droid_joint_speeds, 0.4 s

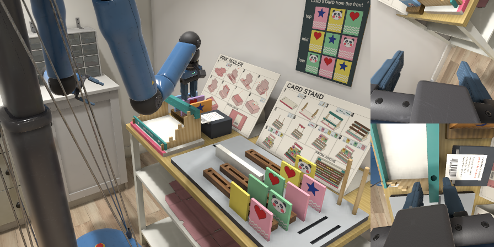R joints -21 12 106 6 -111 -67, 484 -42 204, 9 13 -99, 100 -1 9, 36. L joints 79 -7 95 57 -109 -166, 300 412 130, 71 -49 -50, -63 -14 -77, 94. Torso joints 768. Base. Camera -318 -932 666, 59 67 -44, 75 -66 -1

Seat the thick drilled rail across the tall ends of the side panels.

[0.01, 0.07, -0.26, 0.06, 0.08, 0.40, 0.62, 0.00, 0.00, 0.00, 0.00, 0.00, 0.00, 0.00, 0.000, 0.000, 0.000, 0.000]
